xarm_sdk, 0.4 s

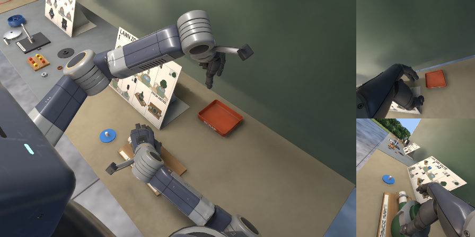R 400 131 108, 25 22 -94, 72 61 33, 96, tips 23 -12 122, 21 107 123, 4 108 124, -13 109 121, -28 104 102. L 568 -73 363, 0 0 -100, -100 0 0, 46, tips 15 -17 124, 24 -77 125, 7 -78 125, -10 -40 67, -21 -39 60. Base. Camera 57 -209 831, 56 28 -78, 41 -91 -4
right.set_servo_cartesian([400.4, 130.7, 108.3, 160.7, -0.4, 130.5])
right.set_gripper_position(850)
right.move_thumb(23.5, -11.6, 122.1)
right.move_index(20.6, 107.4, 123.3)
right.move_middle(4.1, 108.0, 124.2)
right.move_ring(-12.8, 108.7, 121.1)
right.move_little(-28.0, 104.3, 102.3)
left.set_servo_cartesian([568.2, -73.1, 363.3, 179.9, 0.0, -90.0])
left.set_gripper_position(406)
left.move_thumb(15.1, -16.5, 123.9)
left.move_index(23.8, -77.2, 125.1)
left.move_middle(6.7, -77.6, 124.8)
left.move_ring(-10.0, -40.2, 66.6)
left.move_little(-21.4, -39.0, 60.1)
base.move(0.0, 0.0, 0.0)

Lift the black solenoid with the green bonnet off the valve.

right.set_servo_cartesian([452.7, 87.7, 108.2, 161.2, 0.0, 126.0])
right.move_thumb(14.9, -9.6, 122.4)
right.move_middle(3.6, 108.0, 124.1)
right.move_ring(-12.7, 109.3, 120.7)
right.move_little(-28.2, 105.8, 101.8)
left.set_servo_cartesian([569.1, -74.5, 363.0, 179.9, 0.1, -90.0])
left.set_gripper_position(410)
left.move_thumb(15.2, -16.2, 123.9)
left.move_index(23.8, -77.2, 125.0)
left.move_middle(6.8, -77.8, 124.8)
left.move_ring(-10.0, -40.2, 66.7)
left.move_little(-20.7, -39.0, 59.7)
base.move(-0.1, -0.1, 0.0)
